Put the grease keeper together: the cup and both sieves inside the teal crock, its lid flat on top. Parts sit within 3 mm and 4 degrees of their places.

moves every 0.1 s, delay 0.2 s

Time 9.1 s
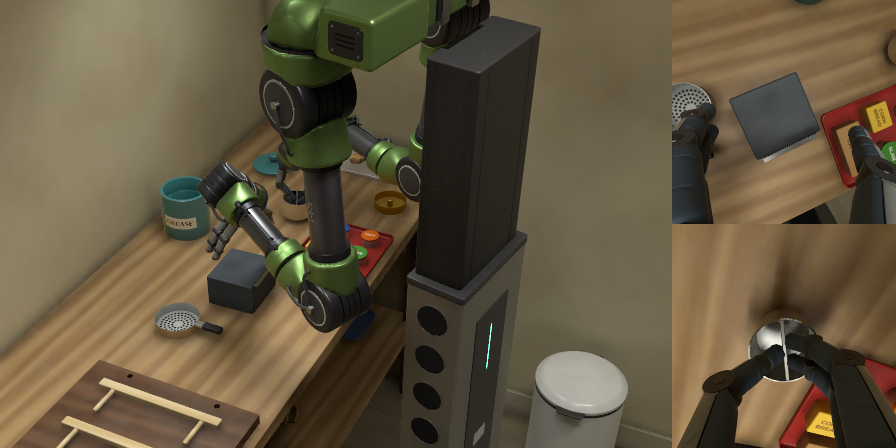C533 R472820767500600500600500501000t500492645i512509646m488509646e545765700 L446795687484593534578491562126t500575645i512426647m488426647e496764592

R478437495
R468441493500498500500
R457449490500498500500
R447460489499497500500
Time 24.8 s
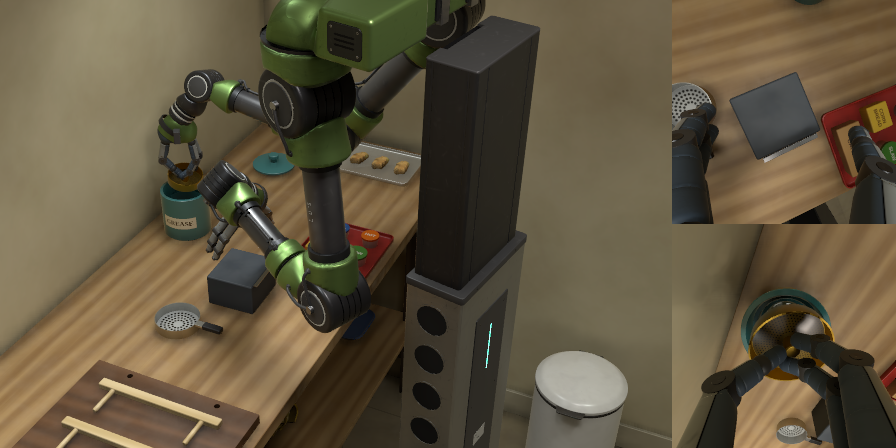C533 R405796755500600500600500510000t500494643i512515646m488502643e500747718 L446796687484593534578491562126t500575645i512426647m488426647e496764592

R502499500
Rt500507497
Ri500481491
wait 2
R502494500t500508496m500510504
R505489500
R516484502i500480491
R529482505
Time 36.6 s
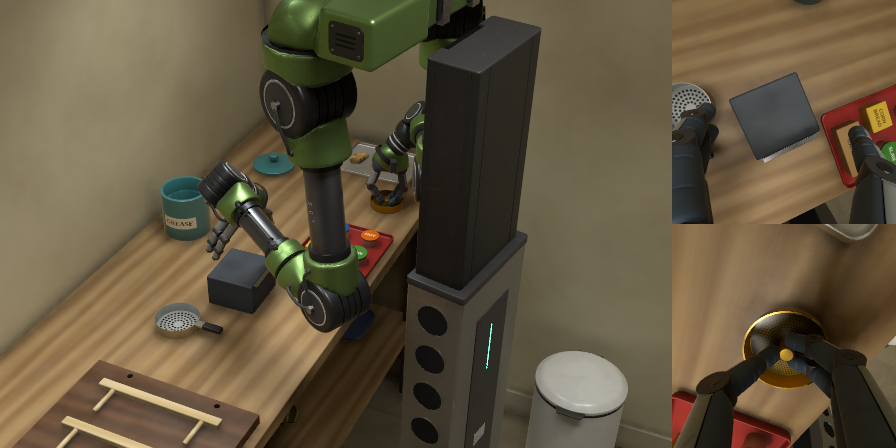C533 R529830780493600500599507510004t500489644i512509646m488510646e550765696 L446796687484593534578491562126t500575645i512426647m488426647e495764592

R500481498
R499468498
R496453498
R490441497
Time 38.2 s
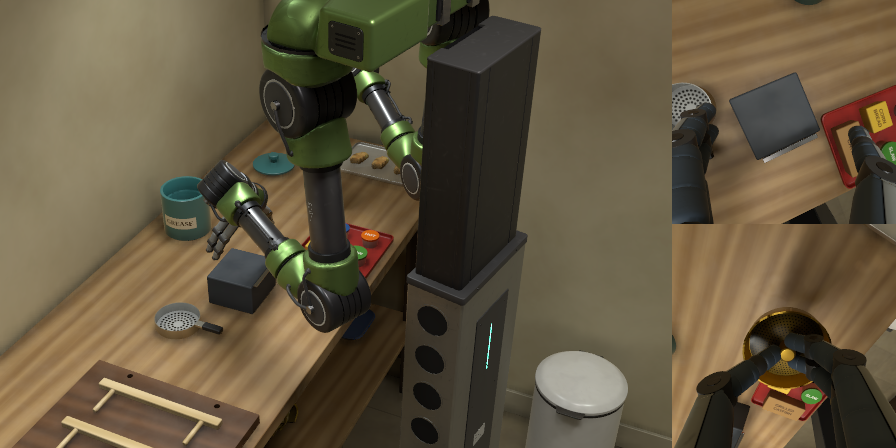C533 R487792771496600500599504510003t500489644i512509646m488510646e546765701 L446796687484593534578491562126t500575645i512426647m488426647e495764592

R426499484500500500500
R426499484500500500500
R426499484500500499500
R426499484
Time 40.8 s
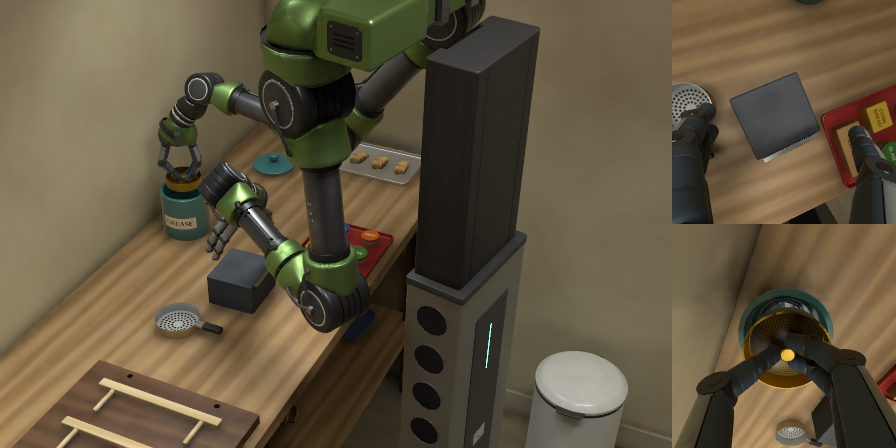C533 R405799755500600500599500510003t500489644i512509646m488510646e500747718 L446795687484593534578491562126t500575645i512426647m488426647e496764592

R501524500
R501520500
R501517500
R500514500
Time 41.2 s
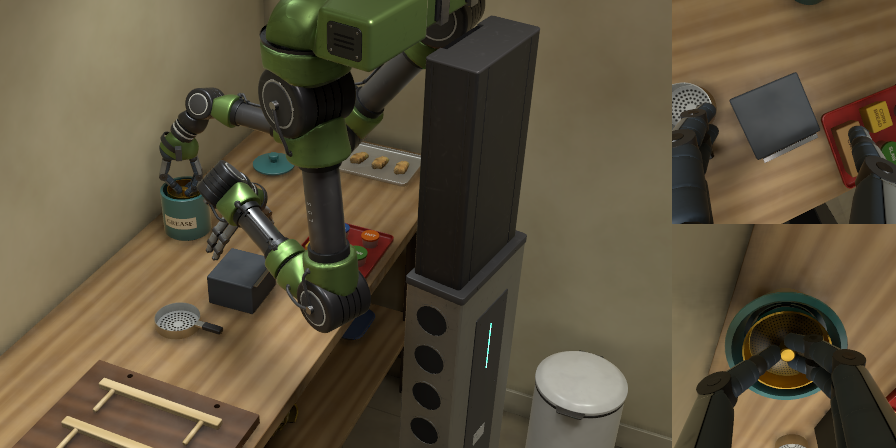C533 R405808755500600501599500510003t500489644i512509646m488510646e501747718 L446796687484593534578491562126t500575645i512426647m488426647e496764592

R501510499
R501506499
hold
hold
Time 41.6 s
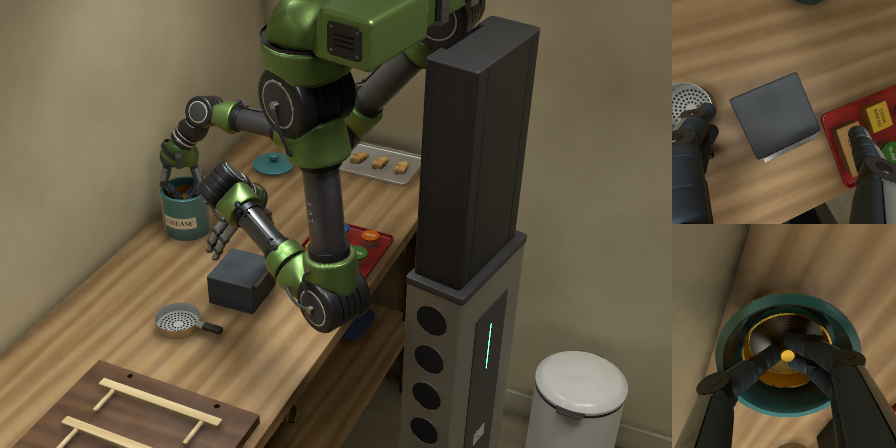C533 R405812755500600501599500510003t500489644i512509646m488510646e500747718 L446795687484593534578491562126t500575645i512426647m488426647e496764592

hold
hold
Rt500511496i500490496m500488495
Rt500504499i500497499m500496499
Rt500499500i500501500m500501500
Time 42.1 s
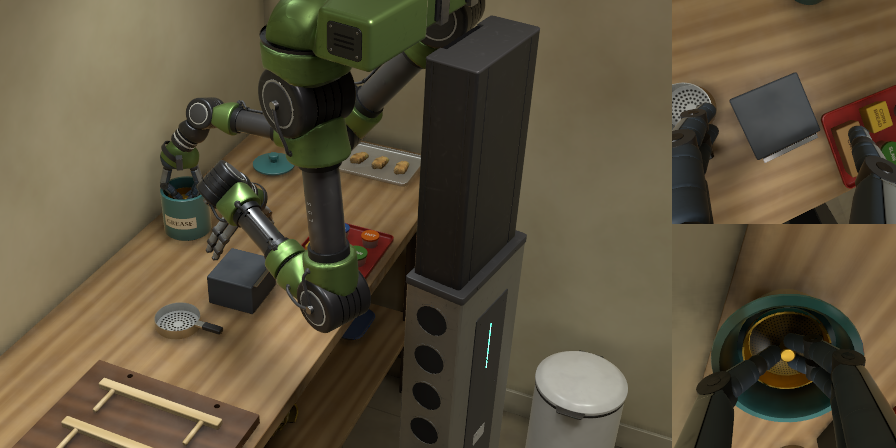C533 R405813755500600501599500510003t500489644i512509646m488510646e500747718 L446796687484593534578491562126t500575645i512426647m488426647e496764592

Rt500498500i500502500m500502500
hold
hold
Rt500500499
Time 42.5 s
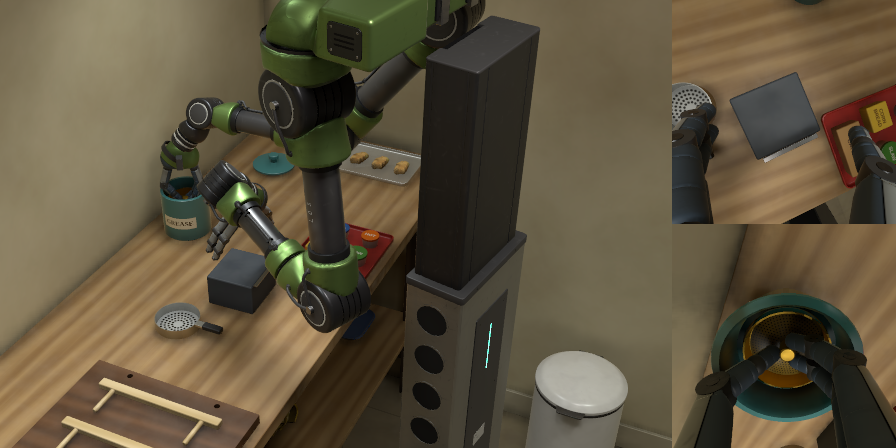C533 R405813755500600501599500510007t500487645i512510646m488512647e500747718 L446795687484593534578491562126t500575645i512426647m488426647e496764592

hold
Rt500501499
Ri500500499m500500499
hold
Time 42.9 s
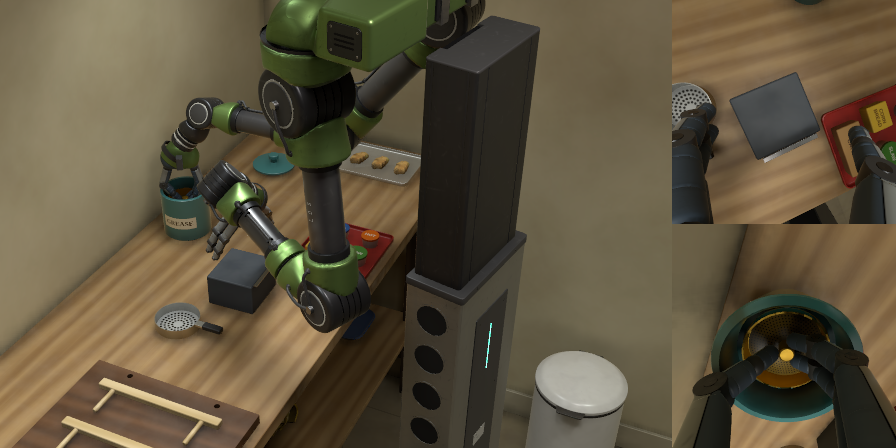C533 R405813755500600501599500510009t500486644i512511646m488513647e500747718 L446796687484593534578491562126t500575645i512426647m488426647e496764592

hold
hold
R501498500t500498500i500502500m500502500
hold
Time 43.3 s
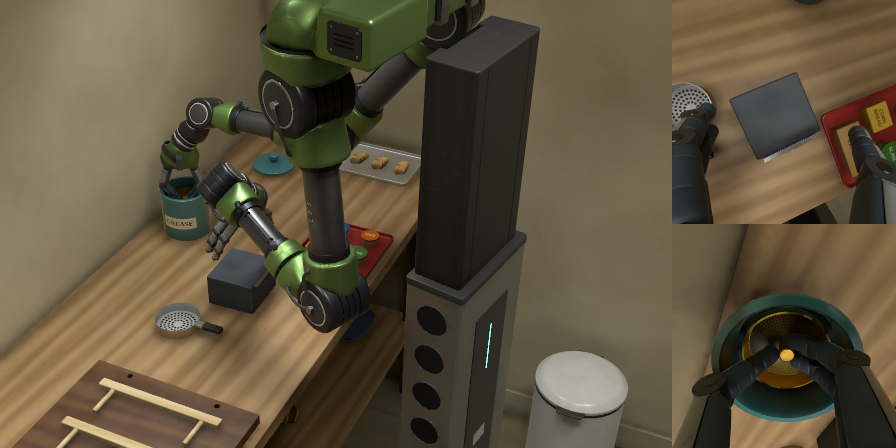C533 R405813755500600501599500510009t500486644i512512646m488513646e500747718 L446796687484593534578491562126t500575645i512426647m488426647e496764592

R501497500t500498500i500502500m500502500
Rt500499501i500503501m500502501
Rt500499501
Rt500498501i500503500
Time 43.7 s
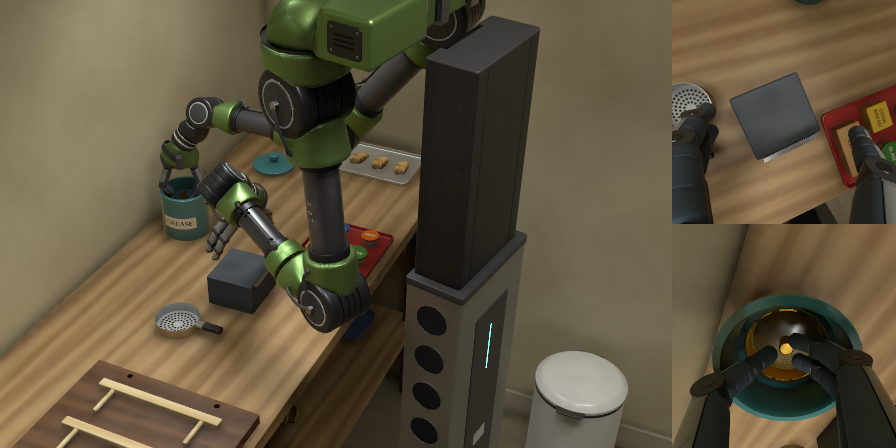C533 R405813755500600501599500510012t500485644i512513646m488515646e500747718 L446795687484593534578491562126t500575645i512426647m488426647e496764592

Ri500502500m500501500
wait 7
R501495499 L497499496
R502488499 L493499492
R501476499 L484499484
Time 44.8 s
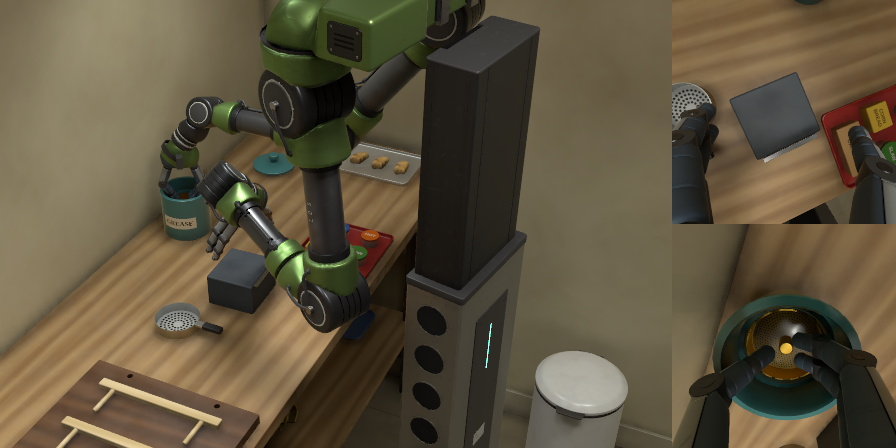C533 R405813755500600501599500510017t500483645i512516646m488517647e500747718 L446796687484593534578491562126t500575645i512426647m488426647e496764592

R502467498t500495501i500505501m500505500 L476500476500499501500
R503464493 L466500467499497502500
R505467484501499501500t500496500i500504500 L459500460498496504500
R509474469502497503500 L454500455498494505500
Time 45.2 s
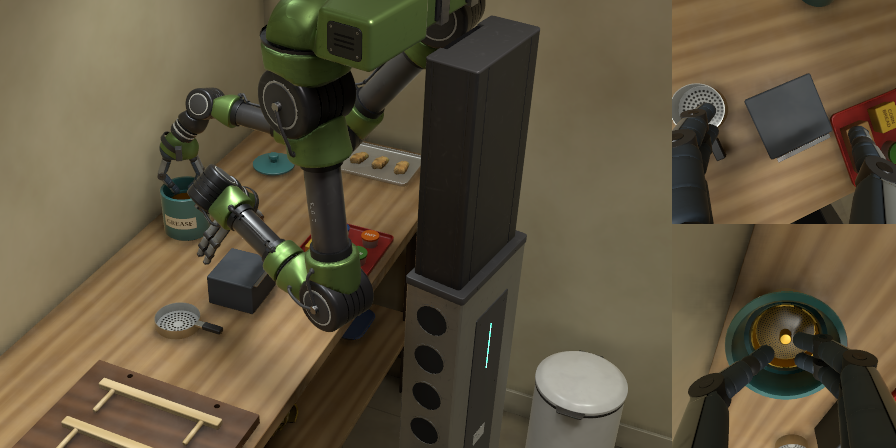C533 R405805755500600501599500510021t500480645i512518647m488519647e501748718 L440795682483593534578491563126t500575645i512426647m488426647e497764593

R513481455503495505500 L452500452497492507500
R517487445504491508500 L451500452496491508500
R518491440505488511500 L451499452495490509500
R518495441506486513500 L450499452495490508500
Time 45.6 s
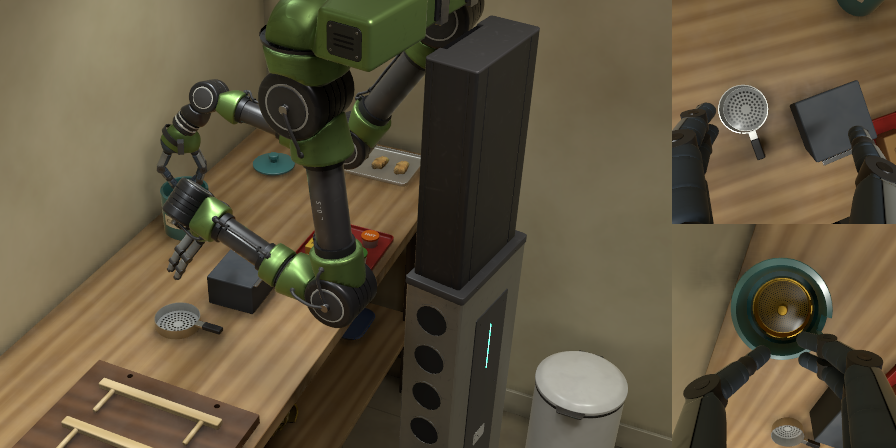C533 R407797745496600504599503513026t500478645i512521646m488522647e505752713 L425796668476592531574496568126t500575645i512426647m488426647e499764596

R518497444505485515500 L450499452495490507500
R517499446505484516500 L449500452495491506500
R517500447503484516500 L450500452494491505500
R517500445503483515500 L449499452494491504500
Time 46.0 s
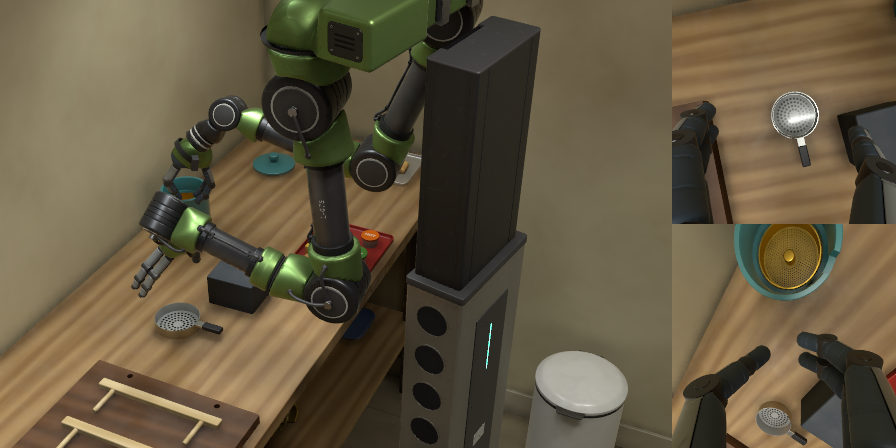C533 R413796726481598508594516529027t500478645i512521646m488522647e519760703 L409796652466591524566505575126t500575645i512426647m488426647e497764601

R518500444501483514500 L450499452494491502500
R518500441501482511500 L449499452495491500500
R519500440501482508500 L449499452495491499500
R518500438501481503500 L449499452496491499500
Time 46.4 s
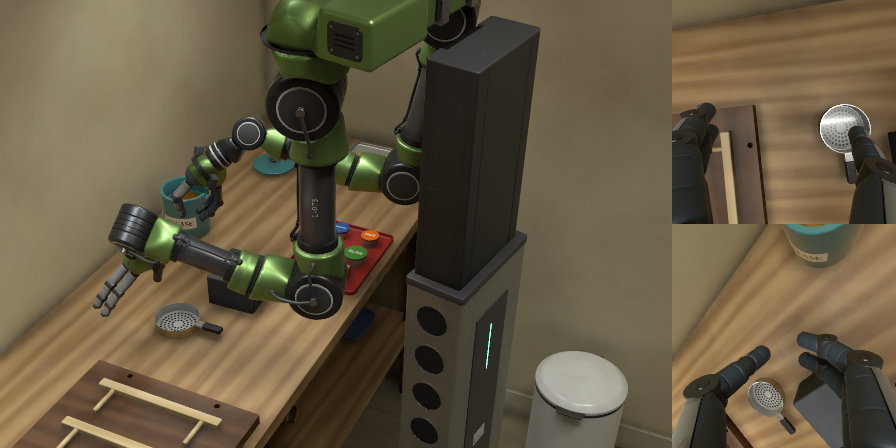C533 R417795711465594507585528544027t500478645i512521646m488522647e534764697 L394796639461591516559511580126t500575645i512426647m488426647e488765604

R518500437502481499500 L449499452495491499500
R517500438504482494500 L449499452495492499500
R516499440507483490500 L450499453495492499500
R515500444509485487500 L452498455496493499500
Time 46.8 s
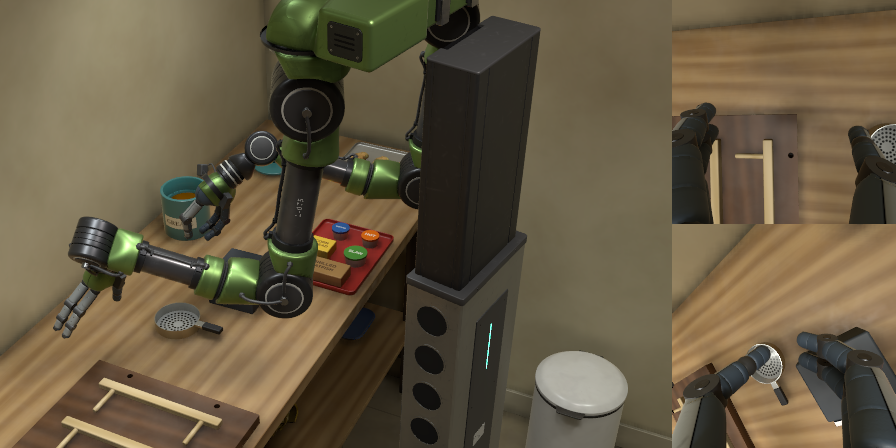C533 R423796689460592500571531563027t500478645i512521646m488522647e542765695 L376796621462592507551515585126t500575645i512426647m488426647e474764605

R514500446511486486500 L456499458497494499500
R513503448513487486500 L462498463
R513506450514487486500 L469498470498498500500
R513512451515487487500 L479498478
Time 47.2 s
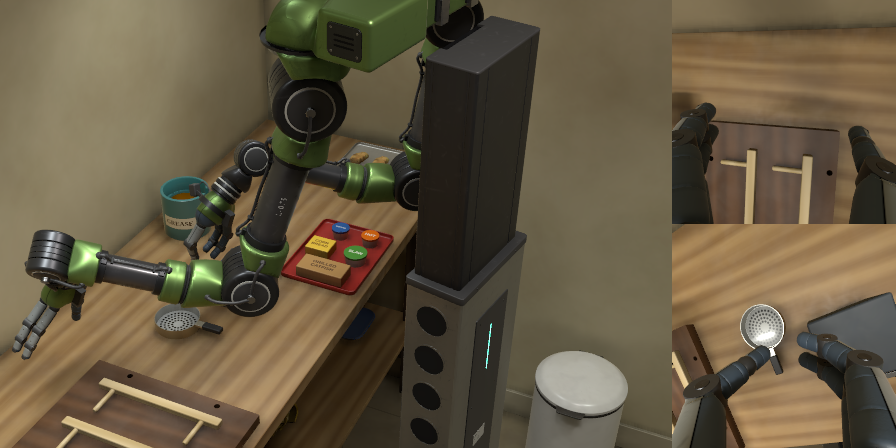C533 R427796670472596504562515577027t500478645i512521646m488522647e539764693 L360796607463593501544517588126t500575645i512426647m488426647e458761602

R513518453515488488500 L487498486
R511529458515490490500 L494499493
R509537466514492491500 L498499497
R506541479510494494500
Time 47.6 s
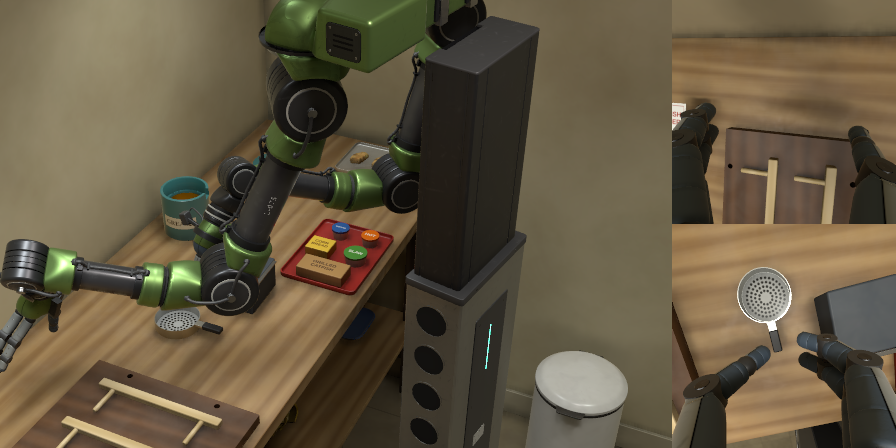C533 R431800655485597518551493585027t500478645i512521646m488522647e530763688 L352796599463593499544518588126t500575645i512426647m488426647e449758599

R503539491507496496500
R501531499
R500522503
R501512503500499500500
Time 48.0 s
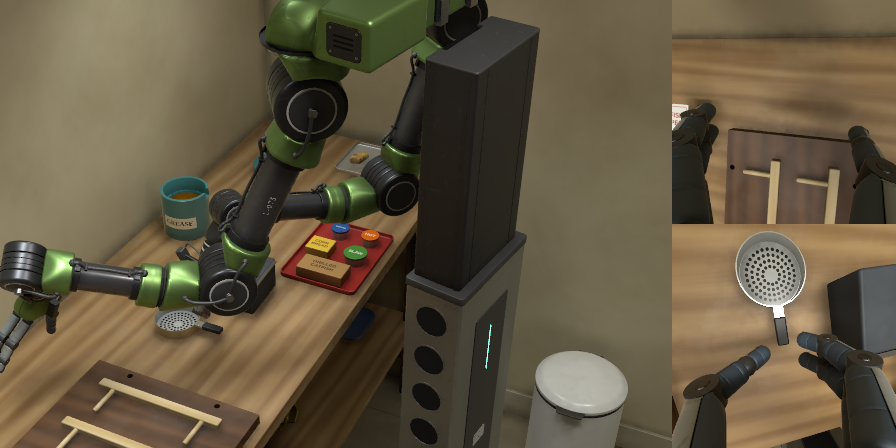C533 R432813648490595528545479587027t500478645i512521646m488522647e525761683 L352796599463593499544518588126t500575645i512426647m488426647e449758598

R501505502
hold
R501500500500500500500
hold
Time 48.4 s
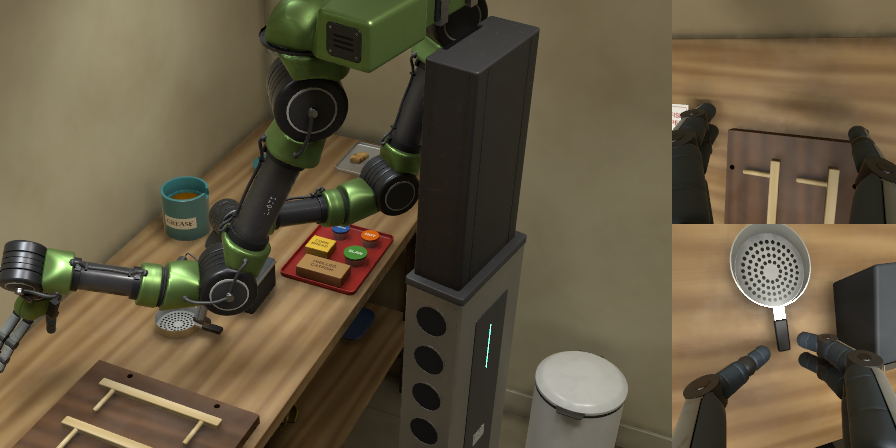C533 R432818649490595529544478587027t500478645i512521646m488522647e525761683 L352796599463593499543518588126t500575645i512426647m488426647e449758598

hold
hold
hold
L502498502
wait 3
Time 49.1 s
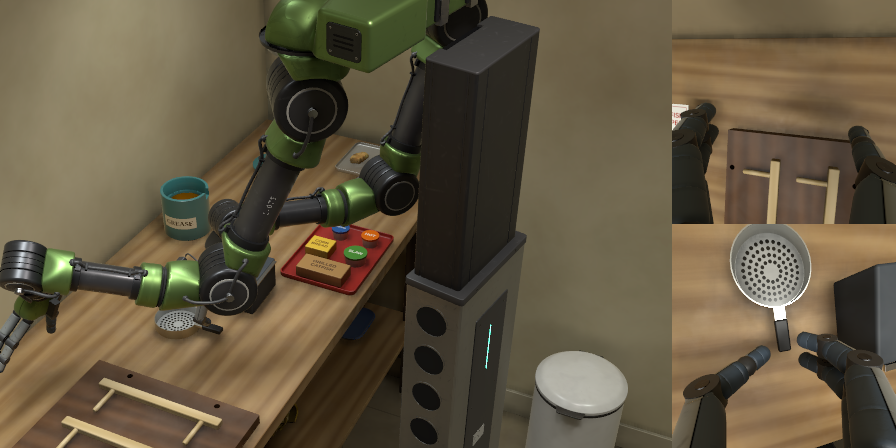C533 R432818649491595529544478587027t500478645i512521646m488522647e525761683 L352796599463593499543518588126t500575645i512426647m488426647e449758598

hold
R501502501
R501507503
R500514504
R499520506
R499524506
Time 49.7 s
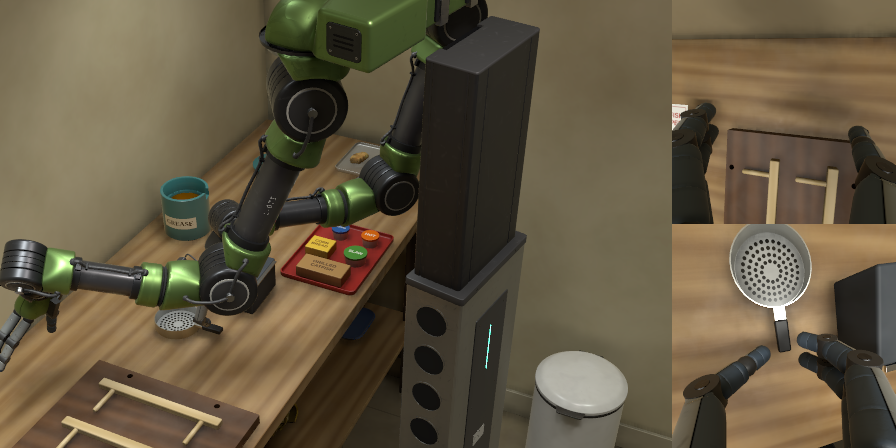C533 R432818649491595529544478587027t500478645i512521646m488522647e525761683 L352796599463593499543518588126t500575645i512426647m488426647e449758599

R499524507t500504500i500496500m500495500
R500520506i500495500
R500514504t500504500m500495500
Rt500504500i500495500m500495500
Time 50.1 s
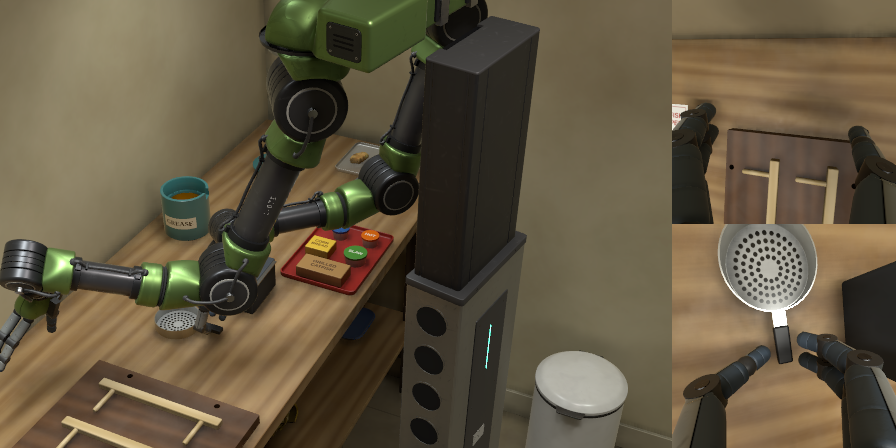C533 R431825651491595529544478587025t500478645i512521646m488521647e524761683 L352796599463593499543518588126t500575645i512426647m488426647e449758599

R501503501t500504500i500495500m500495500
R501500501t500499500i500495500m500494500
Rt500510496i500492497m500492497
Rt500521490i500485493m500484493
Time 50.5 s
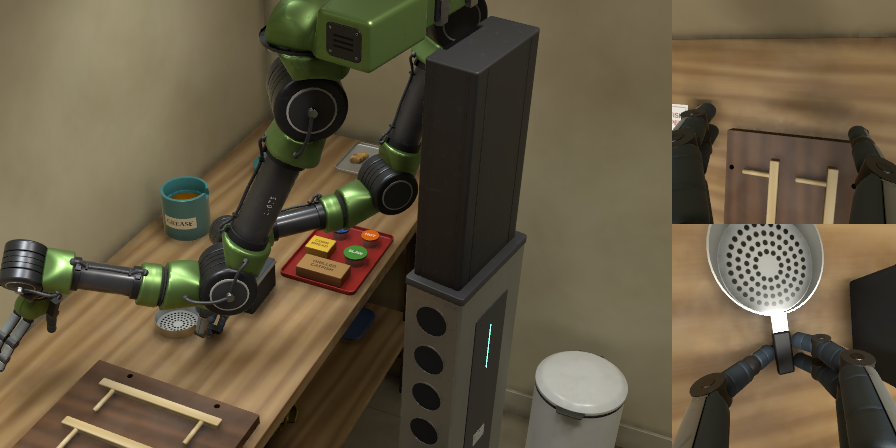C533 R431829652491595529544478587016t500483645i512516647m488516647e524761683 L352796599463593499543518588126t500575645i512426647m488426647e449758599

Rt500530483i500479489m500479489
Rt500528485
Ri500478489m500478489
hold
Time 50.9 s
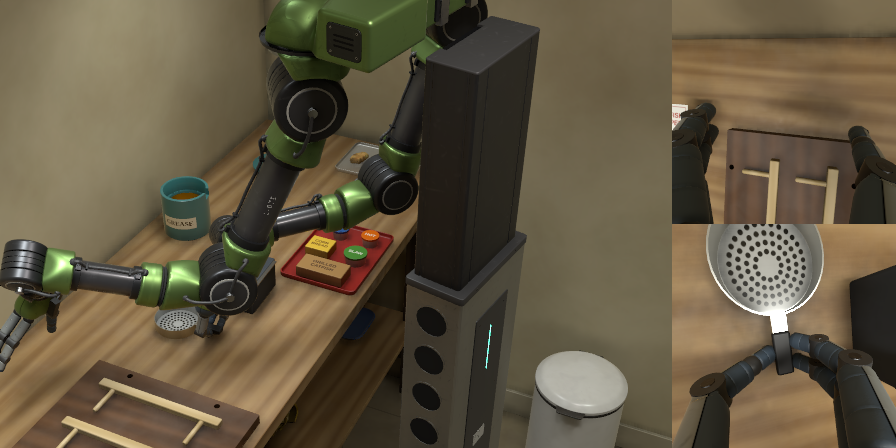C533 R431829652491595529544478587012t500484644i512514646m488513647e524761683 L352796599463593499543518588126t500575645i512426647m488426647e449758599

hold
R501494500
R501487500
R501474501
R501461502
R501446506
